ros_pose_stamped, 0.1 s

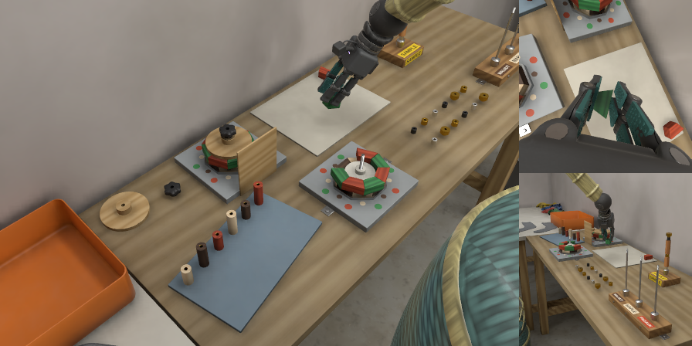R 838 7 114, 6 49 -87, 100 -9 2, 25. Camera -130 351 865, 69 -11 -71, -18 -98 -2
pose: {position: {x: 0.8378, y: 0.0074, z: 0.1142}, orientation: {x: -0.712, y: -0.654, z: -0.195, w: 0.166}}
gripper: {position: 0.0250}

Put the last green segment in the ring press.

pose: {position: {x: 0.7840, y: 0.0105, z: 0.1179}, orientation: {x: -0.682, y: -0.686, z: -0.180, w: 0.180}}
gripper: {position: 0.0192}
